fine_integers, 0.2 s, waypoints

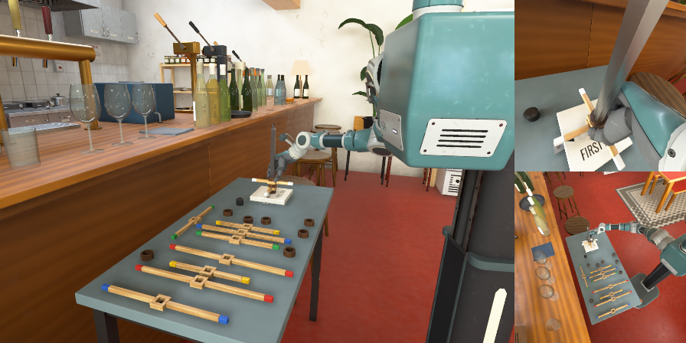R 368 -692 821, 36 21 -91, 55 -84 3, 28, tips 15 17 125, 15 76 125, 7 44 74, -10 41 63, -22 40 57. Base. Camera 264 592 1215, 13 -95 -28, -99 -13 1
36823,-69203,82073,-28494,-8547,-6385,2784,1451,1717,12458,1548,7631,12544,654,4372,7362,-1007,4111,6284,-2206,4018,5747,0,0,0

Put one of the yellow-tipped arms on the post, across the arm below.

36625,-69229,82273,-28409,-8643,-6402,2879,1464,1661,12460,1551,7638,12542,655,4378,7422,-1007,4110,6484,-2195,4025,5851,-95,-37,-1
